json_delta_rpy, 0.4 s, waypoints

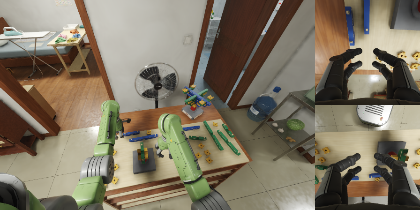R 424 -15 1025, 1 1 -100, -25 97 1, 31, tips 18 -23 146, 18 24 147, -18 24 147, -18 -24 147. L 556 295 951, -1 0 -100, -96 -26 1, 25, tips 18 21 147, 18 -20 146, -18 -21 146, -18 21 147. Base. Head 5 45. Camera 115 7 1684, 71 6 -70, 8 -100 0

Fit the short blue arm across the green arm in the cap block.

{"right": {"position": {"x": -46.6, "y": -148.2, "z": -6.3}, "rotation": {"roll": -0.6, "pitch": 0.7, "yaw": 0.0}, "thumb": {"thumb_x": 0.0, "thumb_y": -0.1, "thumb_z": 0.0}, "index": {"index_x": 0.0, "index_y": 0.1, "index_z": -0.1}, "middle": {"middle_x": 0.0, "middle_y": 0.1, "middle_z": 0.0}, "ring": {"ring_x": 0.0, "ring_y": 0.4, "ring_z": -0.1}}, "left": {"position": {"x": 77.6, "y": -46.6, "z": -66.7}, "rotation": {"roll": 0.1, "pitch": -0.5, "yaw": 0.6}, "index": {"index_x": 0.0, "index_y": -0.3, "index_z": 0.1}, "middle": {"middle_x": 0.0, "middle_y": -0.3, "middle_z": 0.1}, "ring": {"ring_x": 0.0, "ring_y": 0.3, "ring_z": 0.1}}, "base": {"forward": -0.1, "left": -0.1, "turn_left": 0.0}}
